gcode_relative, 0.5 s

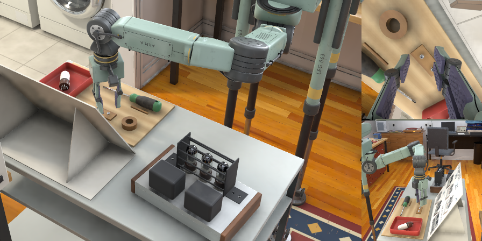R 629 -325 62, 0 0 -100, 72 -69 0, 38. Base. Camera 1631 356 1037, -69 -32 -65, -45 89 4

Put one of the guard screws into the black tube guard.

G91 G1 X0.4 Y-0.5 Z-27.3 A0.0 B0.0 C0.0 S16.2
